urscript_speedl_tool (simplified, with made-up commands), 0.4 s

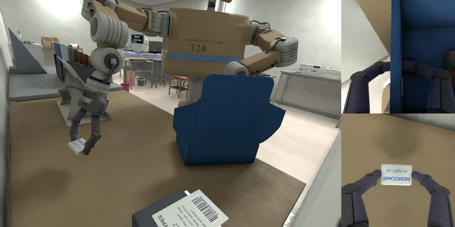R -228 269 401, -27 92 -28, -77 -3 64, 55, tips 0 -39 146, 0 33 146. L 296 343 541, 14 82 -56, -98 4 -19, 4, tips 0 12 129, 0 -9 130. Base. Camera 352, 3 38 93, 100 -8 0

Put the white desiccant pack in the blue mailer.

right: speedl(in_tool([-0.181, -0.139, -0.142, 0.32, -0.12, -0.76]), a=5)
right: rq_move(174)
right: set_thumb([0.000, 0.000, 0.000])
right: set_index([0.000, 0.000, 0.000])
left: speedl(in_tool([0.000, 0.000, 0.000, 0.00, 0.00, 0.00]), a=5)
left: rq_move(255)
left: set_thumb([0.000, 0.000, 0.000])
left: set_index([0.000, -0.002, 0.003])
set_base([0.000, 0.000, 0.000])
